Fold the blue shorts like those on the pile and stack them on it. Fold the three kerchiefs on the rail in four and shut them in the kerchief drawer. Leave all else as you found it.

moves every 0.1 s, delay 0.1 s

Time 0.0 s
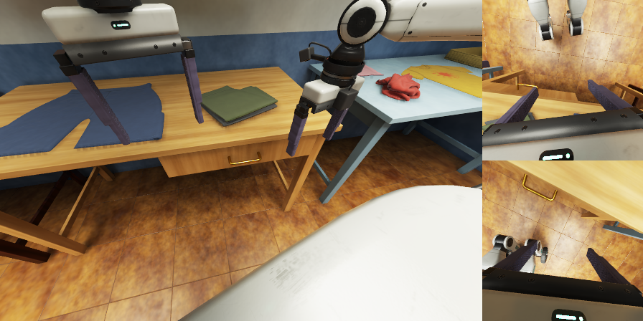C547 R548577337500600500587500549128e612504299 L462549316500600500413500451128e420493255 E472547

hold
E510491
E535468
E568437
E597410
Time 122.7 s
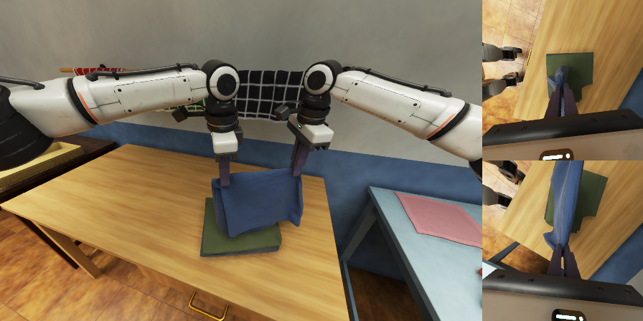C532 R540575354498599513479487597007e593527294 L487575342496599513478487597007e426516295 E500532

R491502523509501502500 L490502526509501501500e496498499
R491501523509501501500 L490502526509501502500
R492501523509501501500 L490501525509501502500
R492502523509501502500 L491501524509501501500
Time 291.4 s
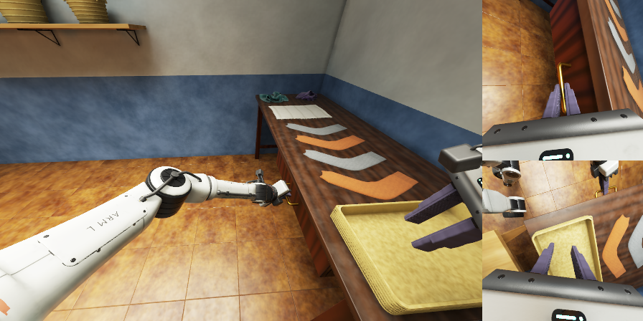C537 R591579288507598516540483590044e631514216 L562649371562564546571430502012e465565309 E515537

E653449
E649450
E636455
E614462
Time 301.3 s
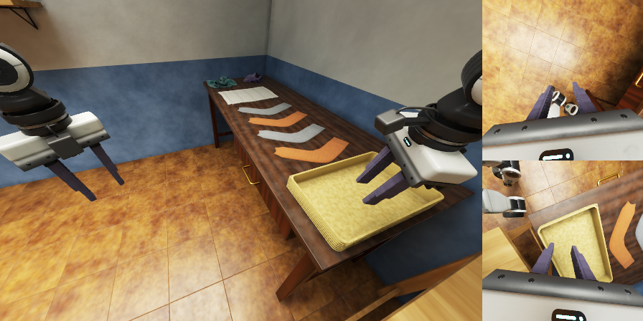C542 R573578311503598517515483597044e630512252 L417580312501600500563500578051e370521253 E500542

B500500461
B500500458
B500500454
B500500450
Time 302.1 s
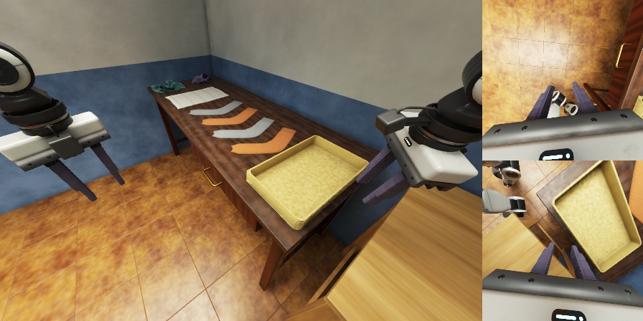C542 R573578311502598517515483597044e630513252 L417580312501600500563500578051e371521253 E500542

B500500435
R501500500 B500500432
B500500430
B500500428
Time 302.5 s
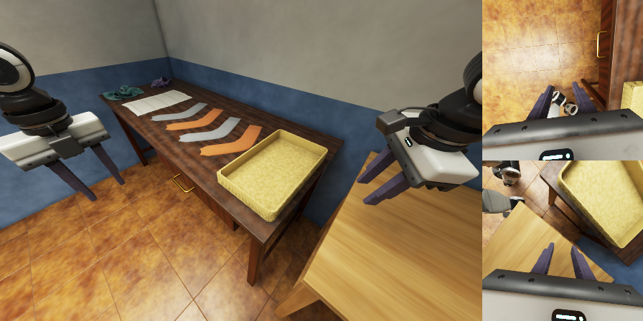C542 R573578310502598517515483597044e630513252 L417580312501600500563500578051e371521253 E500542

B500500425
L501500501 B500500423
B500500421
L500500500 B500500420
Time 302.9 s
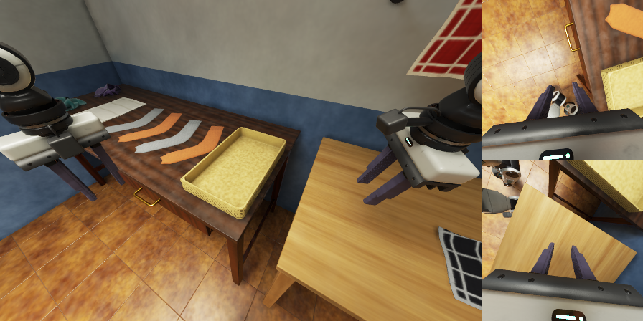C542 R573578310502598517515483597044e630513252 L417580312501600500563500578051e371521254 E500542

B500500419
B500500417
B500500416
B500500415
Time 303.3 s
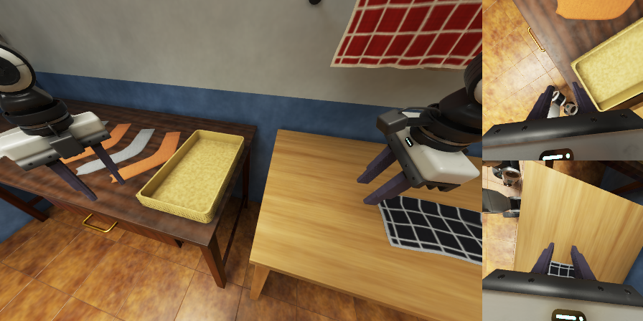C542 R573578310502598517515483597044e630513252 L417580312501600500563500578051e371521254 E500542

B500500414
L500500500500501500500 B500500414
B500500414
B500500413
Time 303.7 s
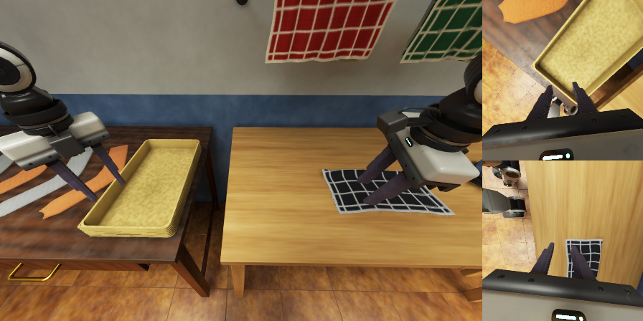C542 R573578310502598517515483597044e630513252 L417580312500600500564500577051e371521254 E500542

B500500413
B500500414
B500500414
B500500415
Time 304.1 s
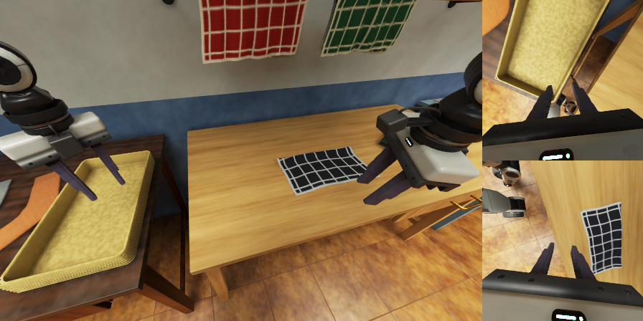C542 R573578310502598517515483597044e630513252 L417580312500600500564500577051e371521254 E500542

B500500416
B500500417
B500500418
B500500419
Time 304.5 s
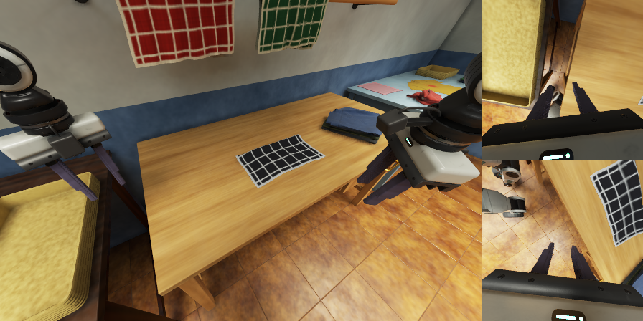C542 R573578310502598517515483597044e630513252 L417580312500600500564500577051e371521254 E500542

B500500420
B500500422
B500500425
B500500427
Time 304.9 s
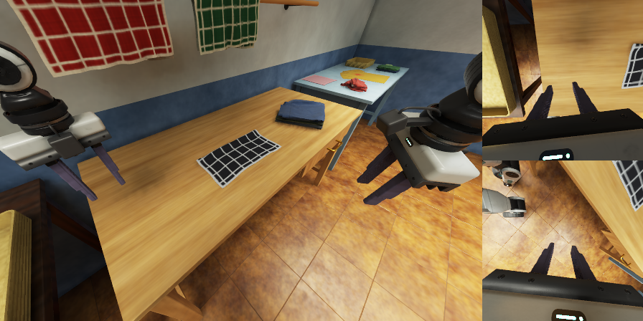C542 R573578310502598517515483597044e630513252 L417580312500600500564500577051e371521254 E500542

B500500429
B500500431
B500500434
B500500437
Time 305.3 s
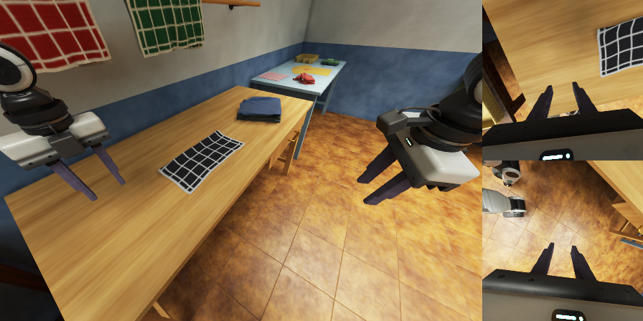C542 R573578310502598517515483597044e630513252 L417580312500600500564500577051e371521254 E500542

B500500440
B500500442
B500500445
B500500449
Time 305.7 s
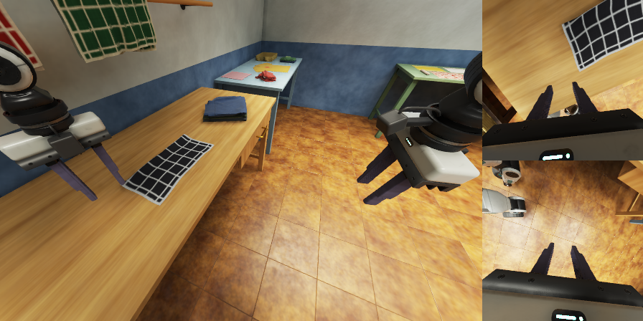C542 R573578310502598517515483597044e630513252 L417580312500600500564500577051e371521254 E500542

R499500500 B500500453
L499500499 B500500456
B500500459
B500500463
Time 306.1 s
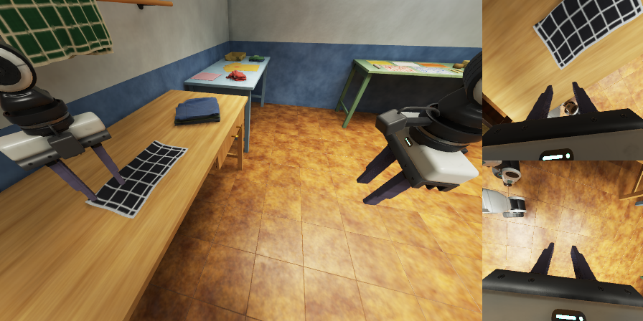C542 R573578310502598517515483597044e630513252 L417580312500600500564500577051e371521254 E500542

L500500500500499500500 B500500467
B500500471
B500500474
B500500478
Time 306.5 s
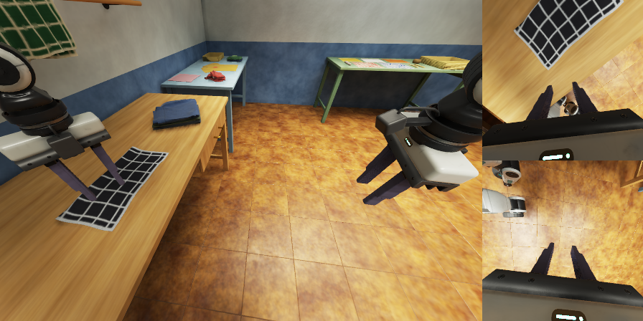C542 R573578310502598517515483597044e630513252 L417580312500600500563500578051e371521254 E500542

R500500501 B500500483
R499500501 L499500500 B500500487
B500500491
B500500495
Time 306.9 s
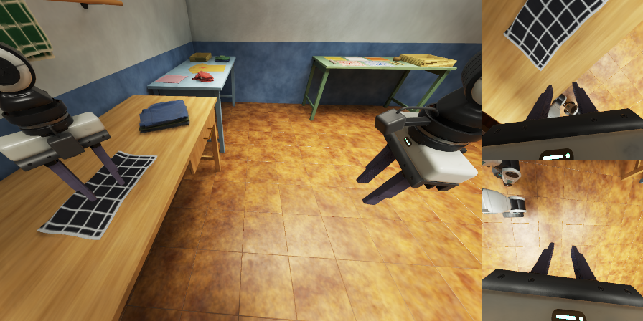C542 R573578311503598517515483597044e630513252 L417580312500600500563500578051e371521254 E500542

B502500498
B508500500
B518500500
B530500500
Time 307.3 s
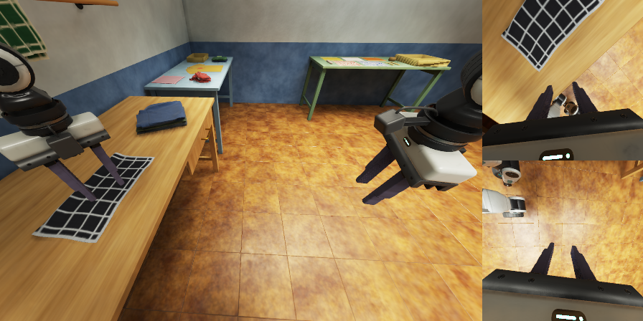C542 R573577311503598517515483597044e630513253 L417580312500600500563500578051e370521254 E500542

B540500500
B549500500
B555500499
B561500499
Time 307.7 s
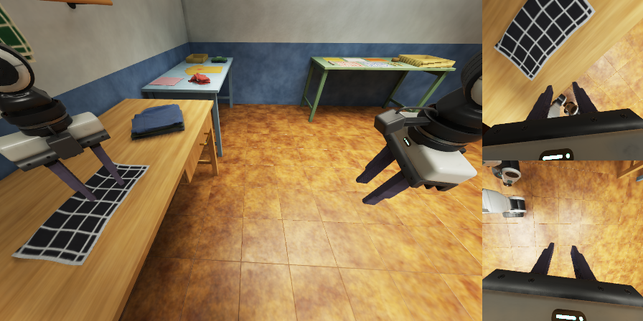C542 R573578311503598517515482597044e630513252 L417580312500600500563500578051e370521254 E500542

B564500500
L500500500 B566500500
B565500500
B563500500
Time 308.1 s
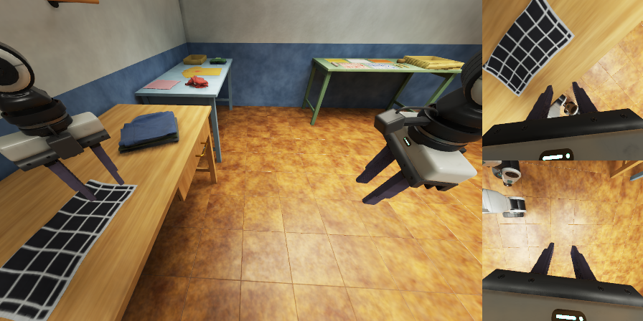C542 R573578311503598517515483597044e630512252 L417580312500600500563500578051e371521253 E500542

B559500500
B553500500
B545500500
B537500500
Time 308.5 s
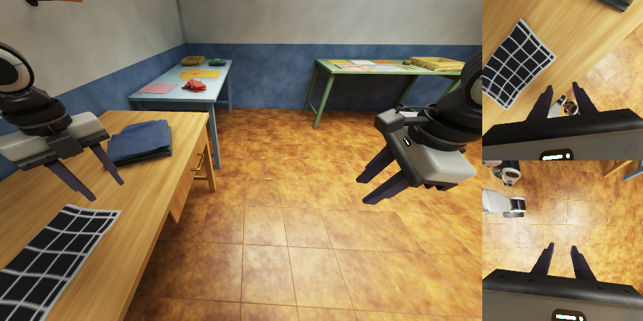C542 R573578311503599517515483597044e630512252 L417580312500600499563500578051e370521253 E500542

B527500499
B516500499
B507500502
B509500513
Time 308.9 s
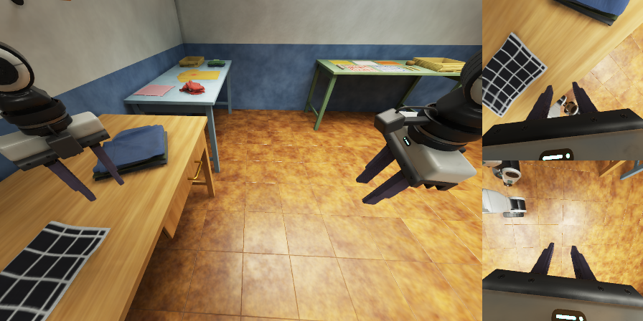C542 R573578310503599517515483597044e630512252 L417580312500600499563500578051e370521253 E500542

B520500530
R499501503 B532501546
L499502502 B538502554
B537502553
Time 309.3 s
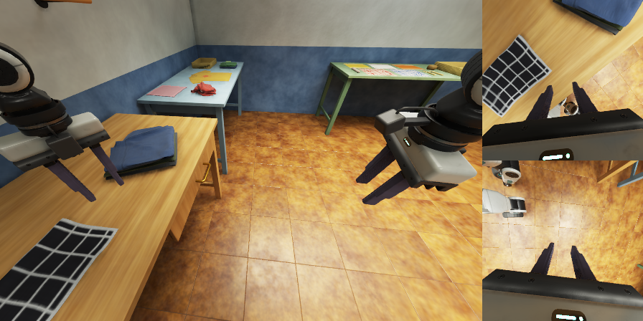C542 R573578311502598517515482597044e630513252 L417580312500600500563500578051e370521253 E500542

B529501542
B516500524
L501499499
R501499497
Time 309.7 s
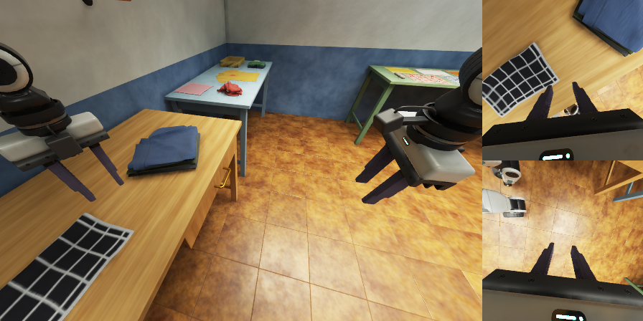C542 R573578311503599517515483597044e630512252 L417580311501600499563500578051e371521252 E500542

L501499500
hold
hold
hold
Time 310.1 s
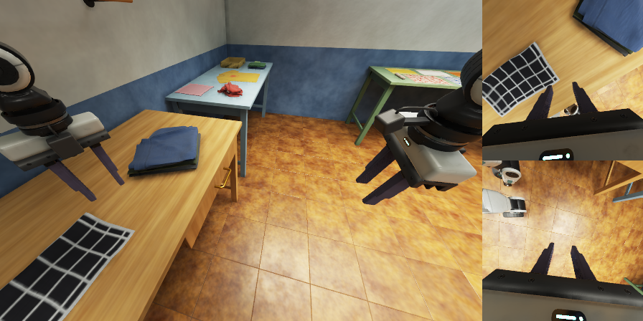C542 R573578311503599517515483597044e630512252 L417580312500600500563500578051e371521253 E500542

R494505505502497500500
R486510511504494500500
R478516516506491499500
R473520521508489499497
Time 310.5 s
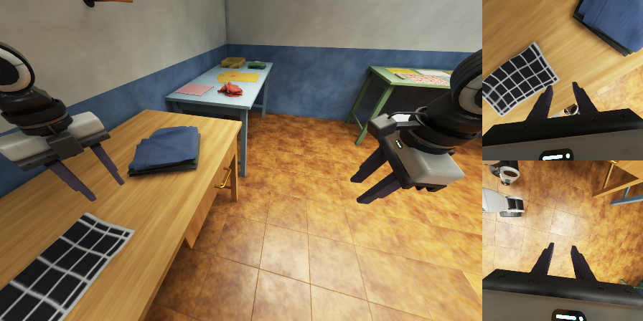C542 R570580313502598520511480597044e629512254 L417580312500600500563500578051e370521254 E500542

R470521523509487500500
R469521524509487500500e485496524
R469521524509487500500e483497525
R469521523509487500500e483501525
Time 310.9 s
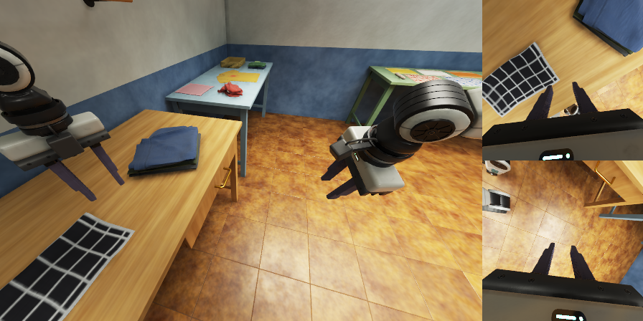C542 R557589322498595532493468595041e622510265 L417580312500600500563500578051e370521254 E500542

R469521523509487500500e483504525
R469521523509487500500e482507526
R469521523509487500500e481509525
R469521523510487500497
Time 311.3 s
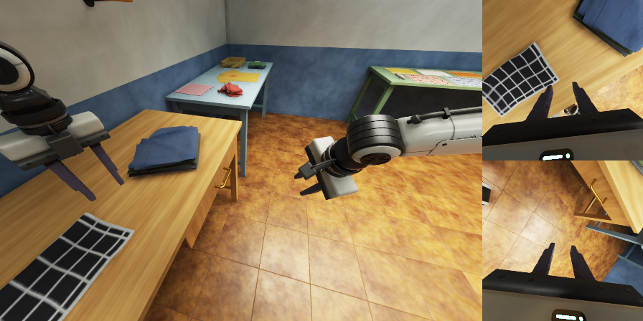C542 R543598332492590542475457587041e614511277 L417580312500600500563500578051e371521254 E500542

R469521524510487500500
R468521523509487500500
R468521523509487500500
R469521523509487500500
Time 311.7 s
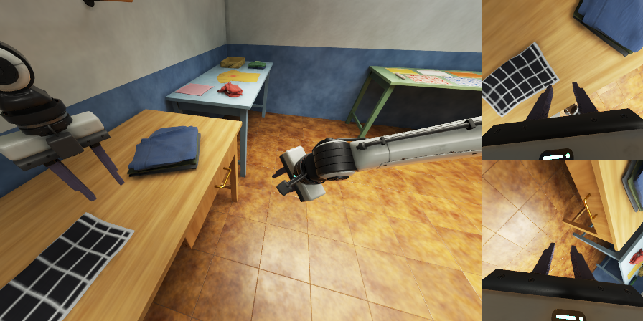C542 R529608342483584551459446574038e605517287 L417580312500600500563500578051e371521254 E500542

R469520523509487500500
R469520523509487500500
R469520523510487500500e478524515
R469520522510488500497
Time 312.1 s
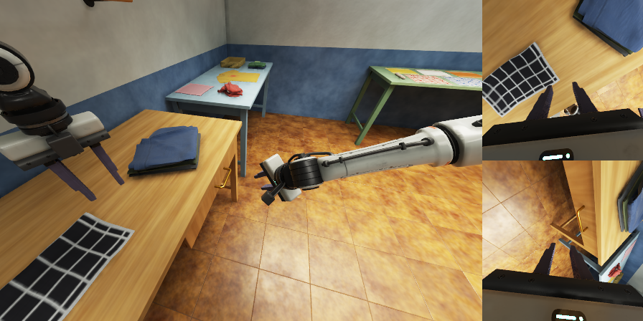C542 R515617351472577557446438557038e596527295 L417580312500600500563500578051e371521254 E500542

R469521522509488499500
R469521522509487499500
R469520523509487500500
R470519522509488500500
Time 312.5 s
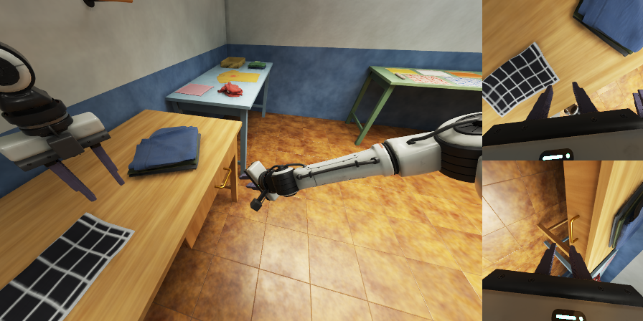C542 R501627360462570561436433537035e586538300 L417580312500600500563500578051e371521253 E500542

R476516518508490500500
R483511513506493500500
R492505507503496500500
hold
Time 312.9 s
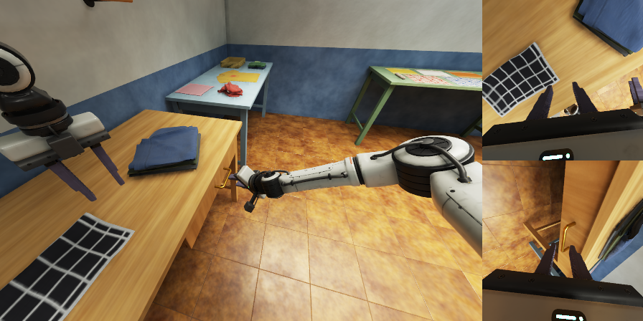C542 R490634367452563561432429519035e579548301 L417580312500600500563500578051e371521253 E500542

hold
R501500501
hold
R499501502
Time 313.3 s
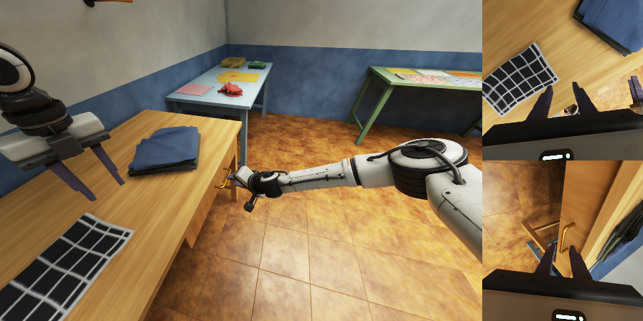C542 R489634368451563561432429518035e579549301 L417580312500600500563500578051e371521253 E500542

R498503503
R497504504
R497503504
R497503504
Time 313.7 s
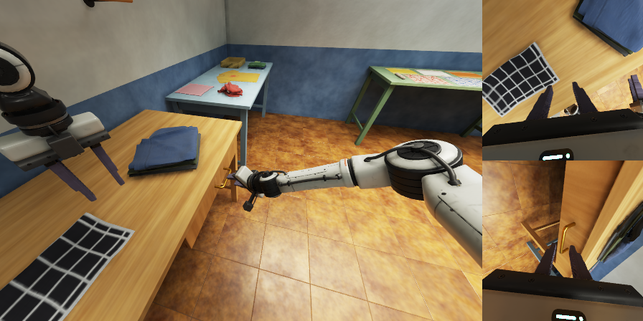C542 R489635369451563561432429518035e577550301 L417580312500600500563500578051e371521253 E500542

R498504503
R498504503501500500500
R497503503
R497503504500500500497
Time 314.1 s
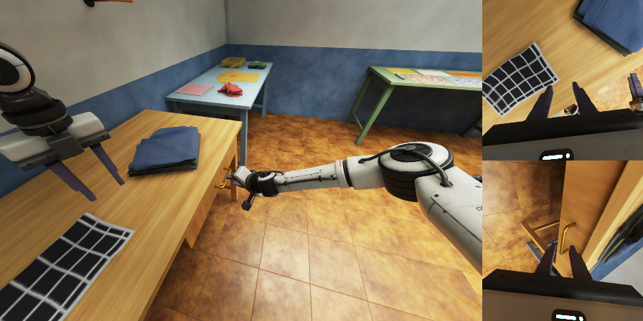C542 R488637370451562561432429518035e575551302 L417580312500600500563500578051e371521253 E500542

R497503504
R498504504
R498504504
R497504503
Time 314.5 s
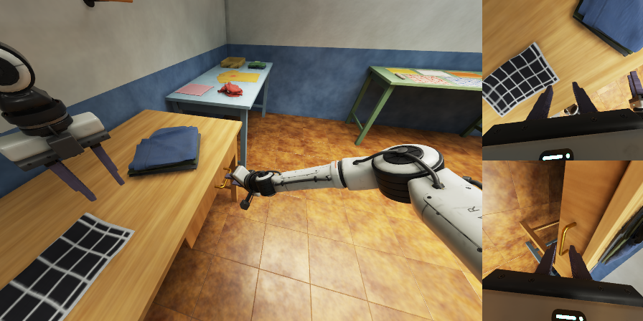C542 R486638372451562561432429518032e573552302 L417580312500600500563500578051e371521253 E500542

R497503503
R497503503
R498503504
R498504504
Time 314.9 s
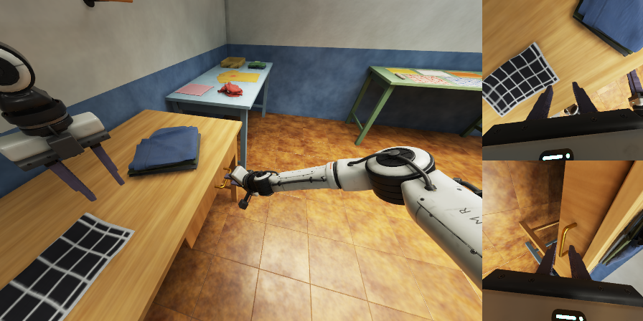C542 R485640374451562561432429518032e571554302 L417580312500600500563500578051e371521253 E500542

R497504504
R497504503
R498503503
R498503503
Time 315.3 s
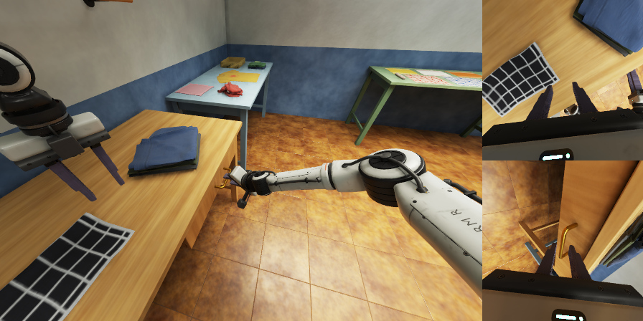C542 R484641375451562561432429518032e568555302 L417580312500600500563500578051e371521253 E500542

R497503504501501500500
R497504504
R497504504
R498503504
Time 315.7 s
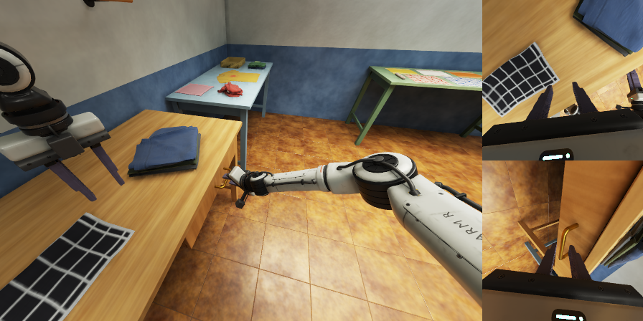C542 R483643377452562562432429518032e566557301 L417580312500600500563500578051e371521253 E500542

R497503503
R497503503
R498504504
R498504504
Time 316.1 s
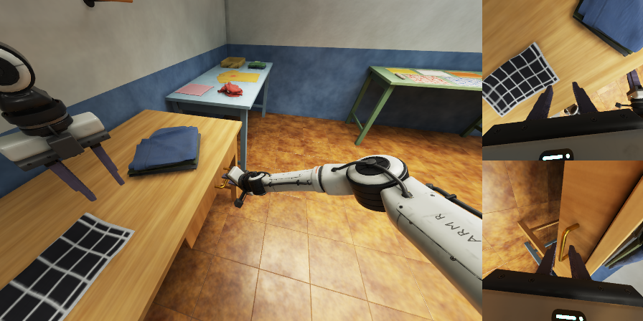C542 R481644378452562562432429518032e564558301 L417580312500600500563500578051e371521253 E500542

R497503503
hold
hold
R500500500
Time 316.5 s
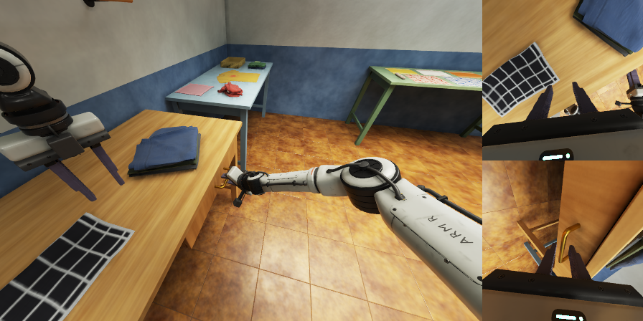C542 R480646380452562562432429518032e561560301 L417580312500600500563500578051e371521253 E500542

hold
R500500500500500500468
R499501499499499499500
hold
hold
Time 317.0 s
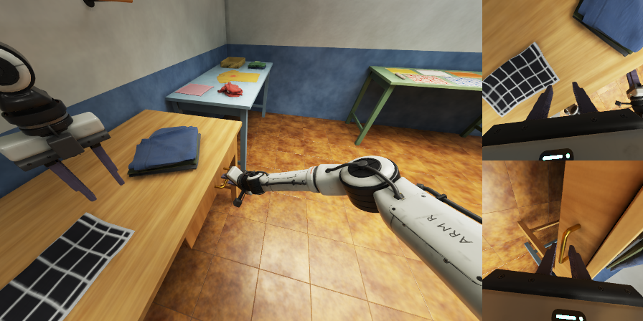C542 R480646379452563561431430518024e561559301 L417580312500600500563500578051e370521253 E500542

R500500500
hold
hold
R503500499
R507500498
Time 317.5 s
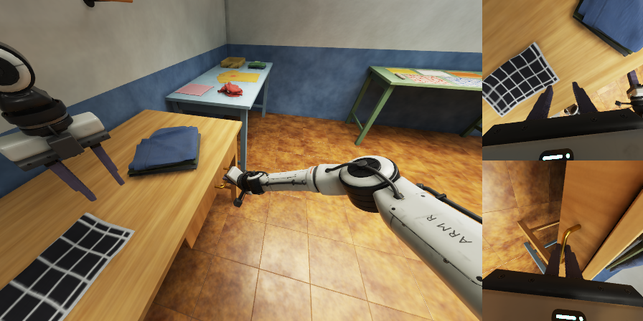C542 R480646379452563561431430517012e561559301 L417580312500600500563500578051e371521253 E500542

R514500496
R523500494
R528500493
R529500493
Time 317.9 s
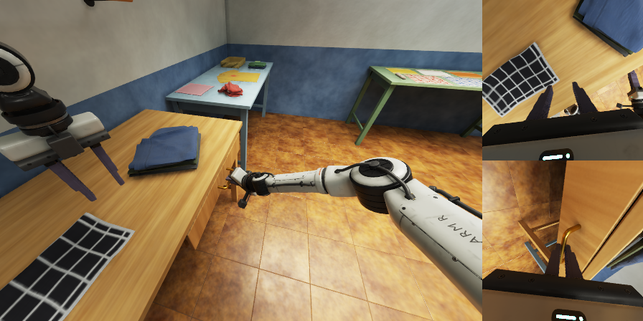C542 R485646378451562561431429516012e566559301 L417580312501600500563500578051e371521253 E500542

R528500493
R527501493
R527501493
R528501493
